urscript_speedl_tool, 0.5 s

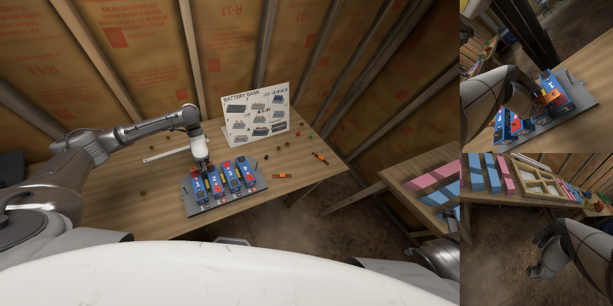R 597 578 4, -8 99 10, 89 12 -43, 55, tips 13 15 134, 26 86 136, 7 86 135, -11 43 71. L -133 601 354, 0 100 0, -36 0 93, 17, tips 16 -34 134, 25 -67 135, 7 -67 136, -11 -46 60. Base. Head 5 55. Camera 762, 0 82 57, 100 0 0

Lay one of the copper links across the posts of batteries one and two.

speedl(in_tool([0.000, 0.000, 0.000, 0.00, 0.00, 0.00]), a=5) # right
rq_move(120) # right
set_thumb([0.000, 0.000, 0.000]) # right
set_index([0.000, 0.000, 0.000]) # right
set_middle([0.000, 0.000, 0.000]) # right
set_ring([0.000, 0.000, 0.000]) # right
speedl(in_tool([-0.001, -0.006, 0.023, 0.01, 0.00, 0.01]), a=5) # left
rq_move(251) # left
set_thumb([0.000, 0.000, 0.000]) # left
set_index([0.000, 0.000, 0.000]) # left
set_middle([0.000, 0.000, 0.000]) # left
set_ring([0.000, 0.000, 0.000]) # left
set_base([0.000, 0.000, 0.000])
set_head([0.00, 0.00])
